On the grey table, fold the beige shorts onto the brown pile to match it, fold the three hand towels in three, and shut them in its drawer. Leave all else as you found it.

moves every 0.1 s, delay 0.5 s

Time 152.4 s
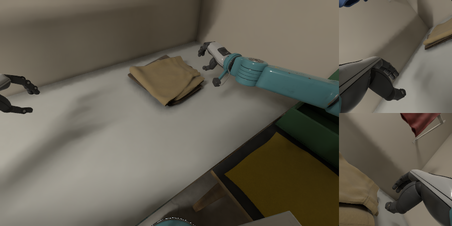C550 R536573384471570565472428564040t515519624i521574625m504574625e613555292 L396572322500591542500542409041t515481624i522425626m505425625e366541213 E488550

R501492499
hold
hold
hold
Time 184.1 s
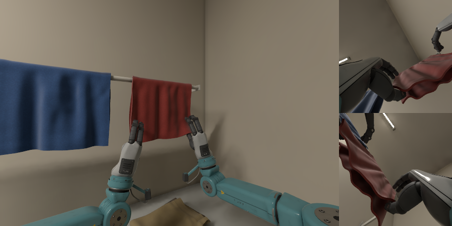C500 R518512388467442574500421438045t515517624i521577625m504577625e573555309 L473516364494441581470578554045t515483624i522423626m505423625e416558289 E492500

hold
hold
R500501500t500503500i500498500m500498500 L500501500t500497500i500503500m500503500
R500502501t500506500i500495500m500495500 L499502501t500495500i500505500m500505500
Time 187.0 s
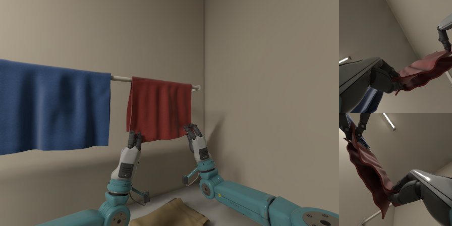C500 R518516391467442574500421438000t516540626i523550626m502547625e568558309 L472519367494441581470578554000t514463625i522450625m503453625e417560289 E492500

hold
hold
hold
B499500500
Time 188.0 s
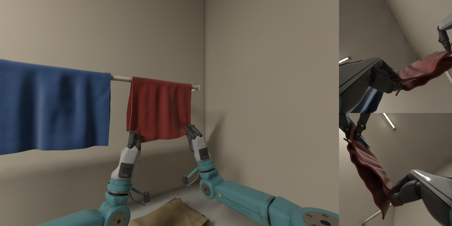C500 R518516391467442574500421438000t517540625i523550626m507548625e568558310 L472520367493442581470579554000t514464625i522451625m504454625e417560289 E492500

B443489499
B446489500
B452490500
B461492500
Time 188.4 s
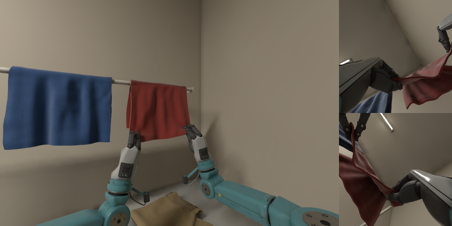C500 R518516391467441574500422438000t517540625i523550626m507548625e568558309 L472519367494441581470578554000t514464625i522451625m504454625e417560289 E492500

B472495500
B485497500
hold
hold
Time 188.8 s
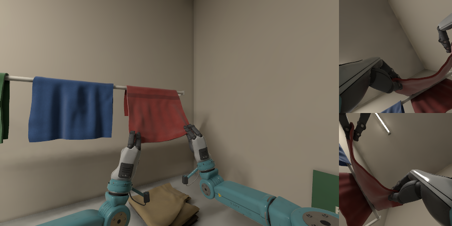C500 R518516391467441574500422438000t517540625i523550626m507548625e567558312 L472519367494441581470578554000t514464625i522451625m504454625e416560291 E492500

hold
hold
hold
hold
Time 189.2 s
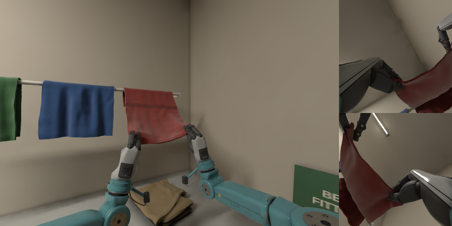C500 R518516391467442574500421438000t517540625i523550626m507548625e568558309 L472519367493442581470578554000t514464625i522451625m504454625e417560289 E492500

hold
hold
hold
R500494499e499495499 L500495499e501495499
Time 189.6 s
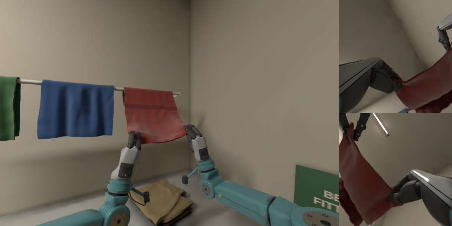C500 R518516391467441574500422438000t517540625i523550626m507548625e568558309 L472519367494441581470578554000t514463625i522451625m504454625e417560289 E492500

R500485498e495487496 L500486498e503486496
R501477497501500500500e490480494 L500477497501500500500e505478494
R501476498e487480494 L500476498e506478494
R500482501e485483494 L500481501e507481495
R499488503499500500500e481487494 L500488503499500500500e507484495
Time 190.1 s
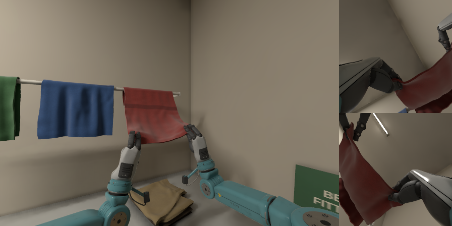C500 R518516391467442574500421438000t517540625i523550626m507548625e568558309 L472519367494442581470578554000t514463625i522451625m504454625e417560289 E492500

R499496502e485495496 L500496502
hold
L500502502
hold
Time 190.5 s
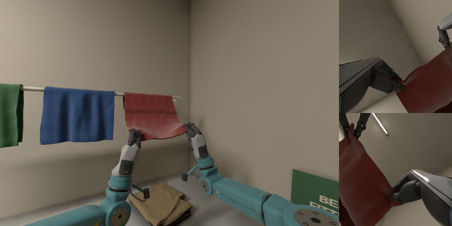C500 R518514394467441573500422437000t517540625i523550626m507548625e562557310 L471518370494441580470578555000t514463625i522451625m504453625e419558290 E492500

hold
hold
R500500501
hold
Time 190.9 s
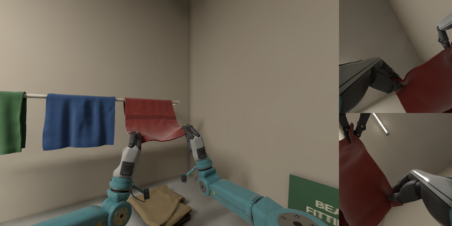C500 R517517396467442574500422438000t517540625i523550626m507548625e558560311 L471520372494441581470578554000t514463625i522451625m504453625e420560291 E492500

R500500500
hold
hold
hold
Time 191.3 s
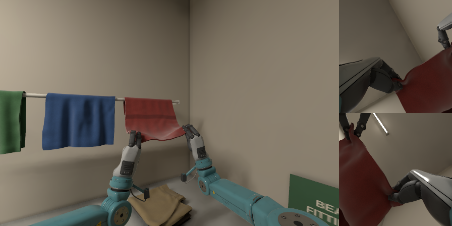C500 R517516396467441574500422438000t517540625i523550626m507548625e558559311 L471520372494441581470578554000t514463625i522451625m504453625e420560291 E492500

hold
hold
hold
R502497498498501500500 L502497497498500499500
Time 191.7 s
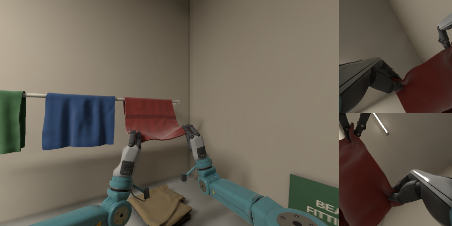C500 R518516396467441574500422438000t517540625i523550626m507548625e558559311 L471520372494441581470578555000t514463625i522451625m504453625e420560291 E492500

R503494493495501500500 L503493493496499498500
R506491487494501500500 L505489489494499498500
R507490484492502499500 L506488486492499497500
R507488482491502498500 L506487484490498496500
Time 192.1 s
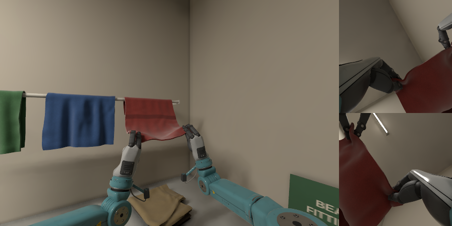C500 R517516396467441574500422438000t517540625i523550626m507548625e558559311 L471520372494441581470578555000t514463625i522451625m504453625e420560291 E492500

R507487479490502499500 L507485481489498496500
R508486476489502499500 L508484479489498496500e492490497
R508487475488502498500 L508484478489498495500
R508488475488502498500 L508485479489498495500
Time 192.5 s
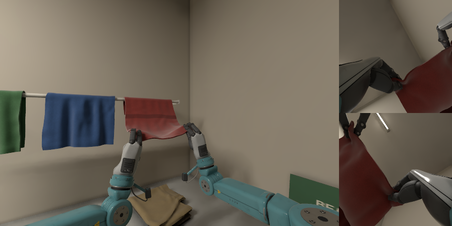C500 R519514393469447579499417444000t517540625i523550626m507549625e576555309 L472517369491447585472583549000t514463625i522451625m504453625e415559290 E492500

R507489475489502499500e526488484 L508486479488498496500
R507489475489502499500e524486483 L507488478488499496500
R508490475488502498500 L507489478488499495500
R508491475488502498500 L507489478488499495500
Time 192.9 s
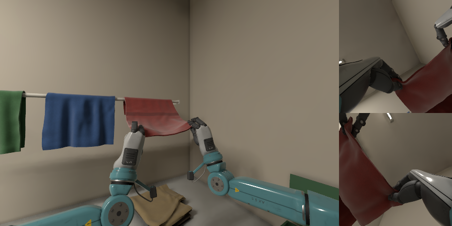C500 R523508383471463588494408460000t518540625i523551626m508549626e593551303 L476510360485465592477592531000t514464625i522451625m504453625e412555288 E492500

R507491474488502499500 L507489478488499496500e509487502
R506491473487502499500 L506490477488499496500e508483501
R506491473487502499500 L505490476488499496500
R507492473488501499500 L506491476488499496500
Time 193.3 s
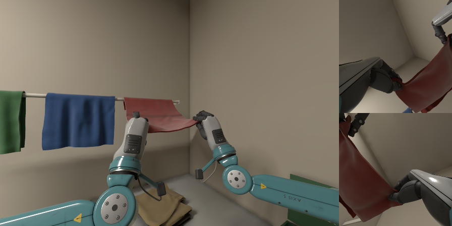C500 R527505373474480594491403477000t518541625i523551626m508549626e604546296 L479506351481483597483598514000t514464625i522451625m504453625e413551289 E492500

R507493473488501499500 L506492477488499495500
R506494475488502499500e508483484 L505493479489499496500
R504495476489502499500e506483485 L503494481490499497500
R504497480491501499500 L502495483492499497500
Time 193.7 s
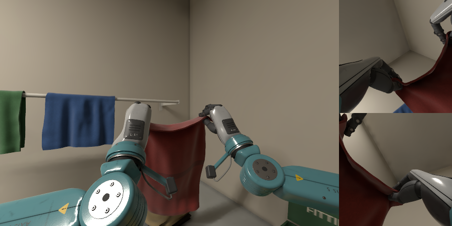C500 R530501361477498597489401495000t518541625i523551626m508549626e611540289 L481502341480502598488599496000t514464625i522451625m504453625e417545289 E492500

R503498484492501499500 L503496486493499497500
R503497487494501499500 L503497490495500498500
R502498490496501499500 L501498492496500499500
hold
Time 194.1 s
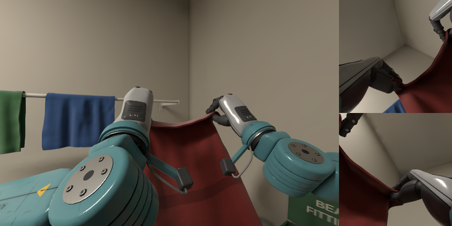C500 R532499350479514597488401512000t518541625i523551626m508549626e615534282 L483500331479519596494598479000t513463625i522451625m504453625e423540290 E492500

R500500499
hold
L500500500
hold
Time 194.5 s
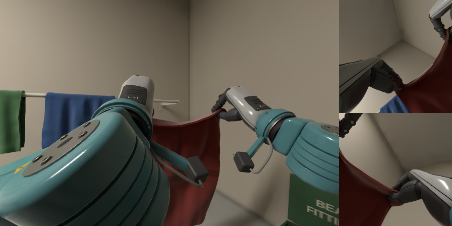C500 R534499344480523595486403521000t518541625i523551626m508549626e616531278 L484499326480528594497596471000t513463625i522452625m504453625e427537290 E492500

hold
hold
hold
hold
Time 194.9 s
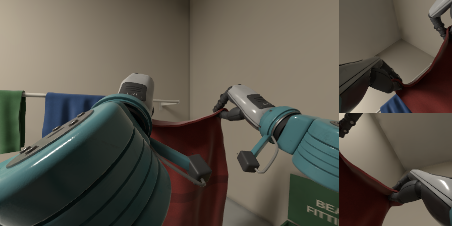C500 R534499343481523595486403521000t518541625i523551626m508549626e616531278 L484498326480528594497596471000t513463625i522452625m504453625e428536290 E492500

hold
hold
hold
hold
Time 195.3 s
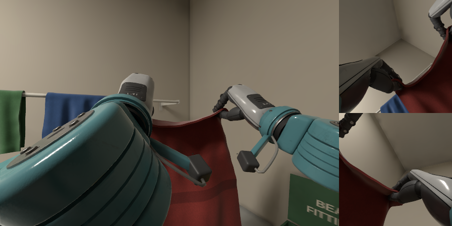C500 R534499343481523595487403521000t518541625i523551626m508549626e616531278 L484499326480528594497596471000t513463625i522452625m504453625e428536290 E492500

hold
hold
hold
hold
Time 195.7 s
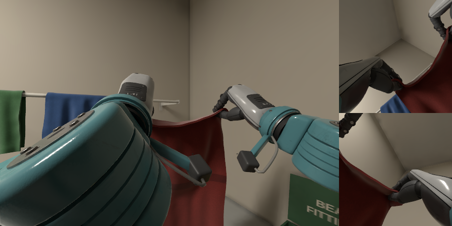C500 R534499344481523595487403521000t518541625i523551626m508549626e616531278 L484499326480528594497596471000t513463625i522452625m504453625e428536290 E492500

hold
B499503507
B495508521
B491514538
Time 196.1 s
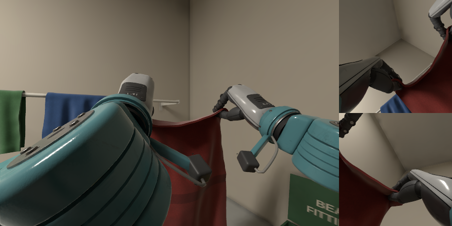C500 R534499344481523595487403521000t518541625i523551626m508549626e616531278 L484499326480528594497596471000t513463625i522452625m504453625e428536290 E492500

L497499498500500499500 B487519551
B484522560
B483523564
B484522563
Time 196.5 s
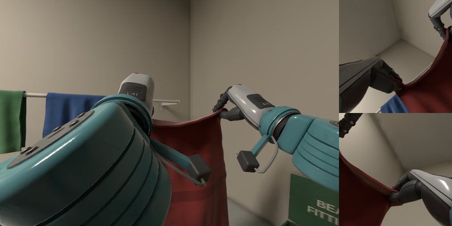C500 R534499344480523595487403521000t518541625i523551626m508549626e616531278 L484499326479528594497596471000t513463625i522452625m504453625e427536289 E492500

B485520557
B488517547
B492511532
B496505515
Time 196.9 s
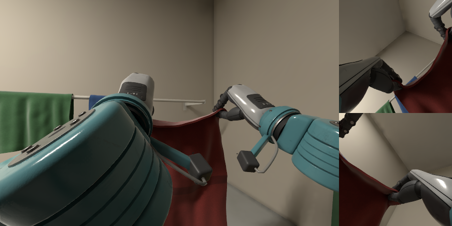C500 R534499344481523595486403521000t518541625i523551626m508549626e613531280 L484498326480528594498596471000t513463625i522452625m504453625e424536287 E492500

hold
hold
hold
hold
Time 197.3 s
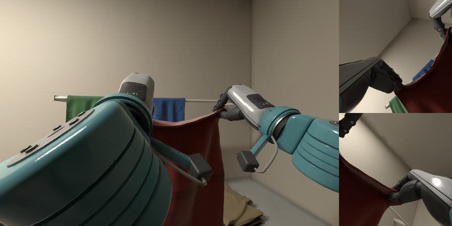C500 R534499344481523595486403521000t518541625i523551626m508549626e616531279 L484498326480528594498596471000t513463625i522452625m504453625e427536289 E492500

hold
hold
hold
hold
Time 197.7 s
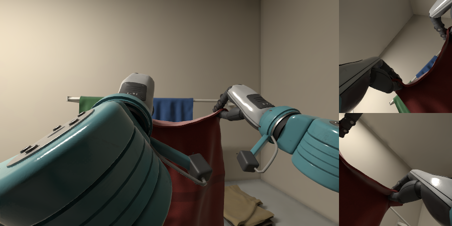C500 R534499344481523595487403521000t518541625i523551626m508549626e616531278 L484498326480528594498596471000t513463625i522452625m504453625e428536290 E492500

hold
hold
R497501504 L497501505
R494502509 L494502510
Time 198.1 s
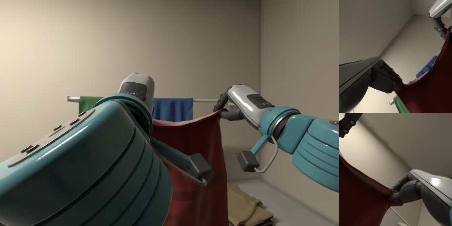C500 R534499344481523595487403521000t518541625i523551626m508549626e616531278 L484498326480528594498596471000t513463625i522452625m504453625e428536290 E492500

R491503513499501500500 L490503516
R490503516 L488503520499501500500
R488503520499501500500 L486504523499501499500
R486504522498501500500 L485504526
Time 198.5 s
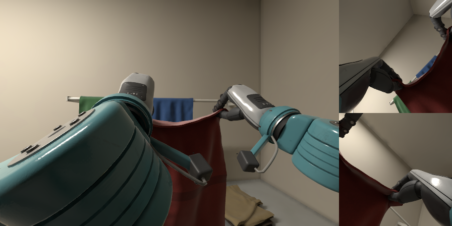C500 R534499344481523595487403521000t518541625i523551626m508549626e616531279 L484498326480528594498596471000t513463625i522452625m504453625e427537290 E492500

R485505524e483495514 L483505528e483511498
R485505524499501501500e482495513 L482505529499501500500e483509496
R485505524499501501500 L483505529499501499500e486510497
R485505524498501500500 L483505529e488509497
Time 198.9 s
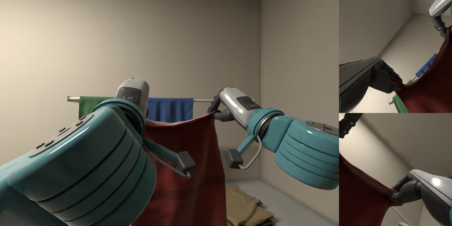C500 R529500351482525595487403522000t518541625i523551626m508549626e611530284 L479500335480529594498595470000t513463625i522452625m504453625e422541290 E492500

R485504524498501500500 L483505529
R484505524 L483505529499501500500
R484505524499501500500 L483504529499501499500
R485504524498501500500 L483505529
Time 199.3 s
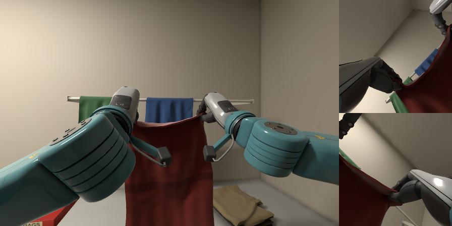C500 R523502361483527595488404525000t518541625i523551626m508549626e603528290 L472502347481531593499595468000t513463625i522452625m504453625e416546289 E492500

R485504524 L483505528500501500500
R485505524499501500500e478500510 L483505528499501500500e494503498
R485505524499502500500e477499509 L483505529e497501499
R485504523499501501500e477500509 L483504528500501499500e499502500
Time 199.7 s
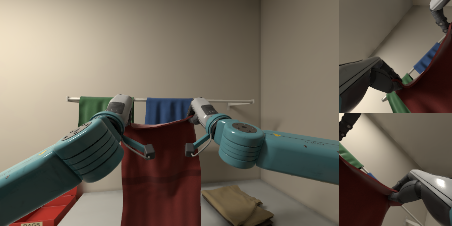C500 R517504371484529594488405527000t518541625i523551626m508549626e595528296 L465504358482532593499595467000t513463625i522452625m504453625e412549288 E492500

R487504521498501501500 L484504526500501499500e498502499
R488504520 L486504523
R489503517 L488503519
R491502514499500500500 L491503516499500499500
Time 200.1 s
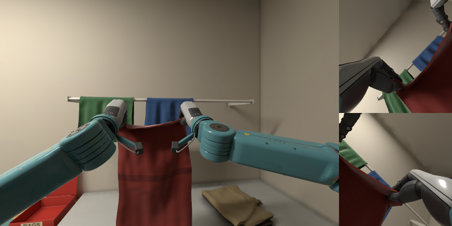C500 R509506382487531594489405530000t518541625i523551626m508549626e585528300 L457506372483533593499594466000t513463625i522452625m504453625e410551287 E492500

R494502510499501500500 L493502512
R496501507 L495501509
hold
L499500501
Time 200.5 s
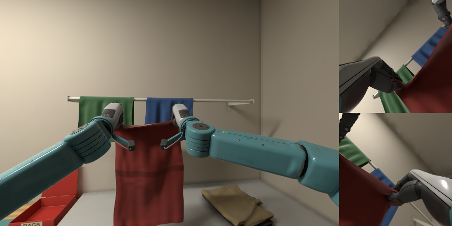C500 R504508391487533593490406532000t518541625i523551626m508549626e576529304 L451508383484534593500594466000t513463625i522452625m504453625e410552287 E492500

hold
R500500500
hold
hold
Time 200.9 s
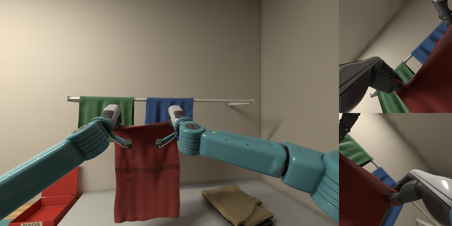C500 R502509395488534593490406533000t518541625i523551626m508549626e572530305 L449509387484535593501594465000t513463625i522452625m504453625e411552288 E492500

hold
hold
hold
hold
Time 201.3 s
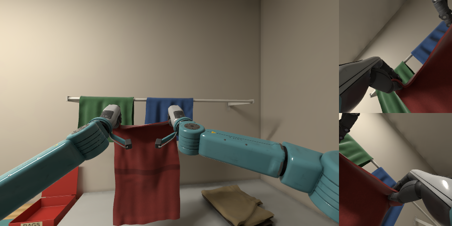C500 R502509395488534593490406533000t518541625i523551626m508549626e572530305 L449509387484534593500594465000t513463625i522452625m504453625e411552288 E492500

E502507
E508530
E517561
E524587
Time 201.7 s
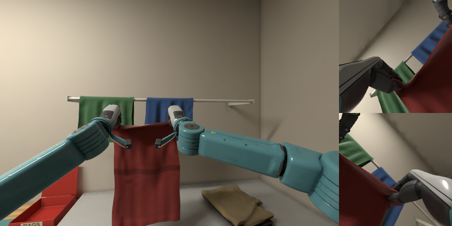C500 R502509395488534593490406533000t518541625i523551626m508549626e572530305 L449509387484534593500594465000t513463625i522452625m504453625e411552288 E492500

E526597
E523585
E515556
hold
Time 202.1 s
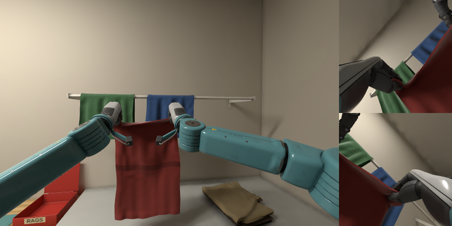C504 R505507394490534594491406533000t518541625i523551626m508549626e574528303 L451507387486534593500594465000t513463625i522452625m504453625e412550289 E493504

hold
hold
hold
hold
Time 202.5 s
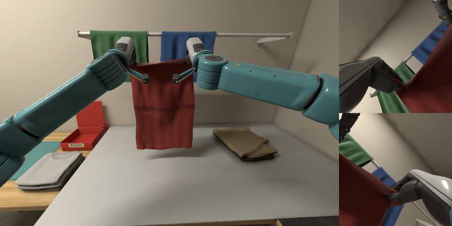C526 R522499392500534594494406534000t518541625i523551626m508549626e581520295 L468499391496534594496594465000t513463625i522452625m504453625e419542298 E499526

hold
hold
hold
hold
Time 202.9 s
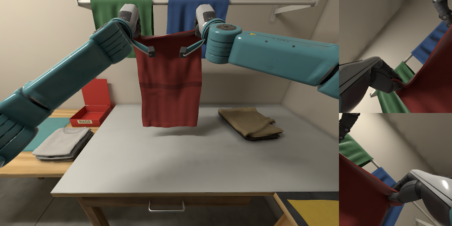C530 R525498392501534594495406534000t518541625i523551626m508549626e582519294 L471498392497534594496594466000t513463625i522452625m504453625e420540299 E500530

hold
hold
hold
hold
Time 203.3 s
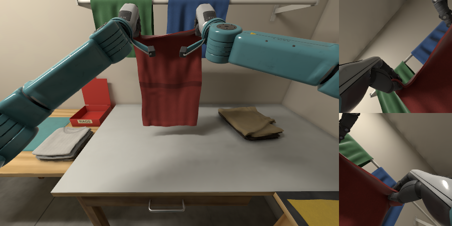C530 R525498392501534594495406534000t518541625i523551626m508549626e582519294 L471498392497534594496594466000t513463625i522452625m504453625e420540299 E500530

hold
hold
hold
hold
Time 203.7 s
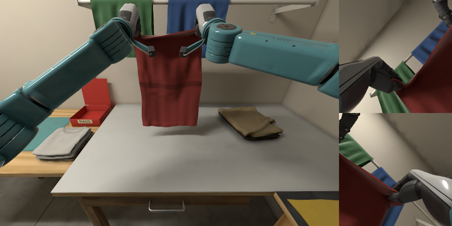C530 R525498392501534594495406534000t518541625i523551626m508549626e582519294 L471498392497534594496594466000t513463625i522452625m504453625e420540299 E500530

hold
hold
hold
R500504500499500501500 L499504500
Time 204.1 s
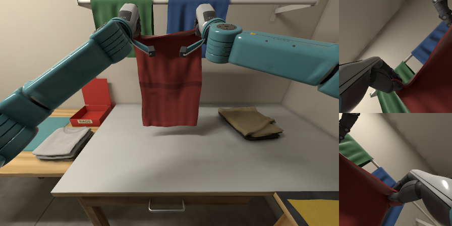C530 R525498392501534594495406534000t518541625i523551626m508549626e582519294 L471498392497534594496594466000t513463625i522452625m504453625e420540299 E500530

R499508499 L498508500499500499500
R498512499498500501500 L496512499498500499500
R498515498497500502500 L496515498497500498500
R498518497497500502500e503505501 L495518497497500498500
R498519496497500502500e504502499 L495519496497500498500
R499520494496500502500e504505501 L496519494496500498500
R499519492495500502500e506506500 L498519493496500498500
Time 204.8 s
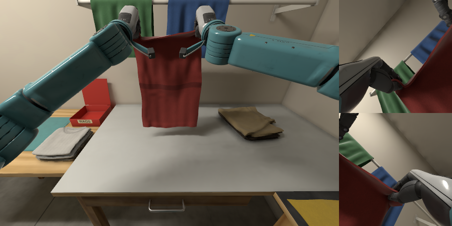C530 R524501392501535594496407535000t518541625i523551626m508549626e582520294 L470501392498536593496593464000t513463625i522452625m504453625e419542299 E500530

R500518490495500501500e507504500 L500518490495500499500
R500517487495500500500e508502498 L500518487495500500500
R500517485495500500500e508501498 L500517485495500500500
R500516484494500500500e508501498 L500516484494500500500
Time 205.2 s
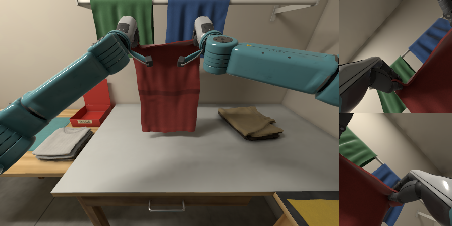C530 R524508391500539592498408539000t518541625i523551626m508549626e584522294 L469508390499539592499592461000t513463625i522452625m504453625e416547298 E500530

R500516484494500500500e508500497 L500516484494500500500
R500516485494500500500e507500498 L500516485494500500500
R501515485493500500500e506500498 L500515485494500500500
R500516485493500500500e506500498 L500516485493500500500
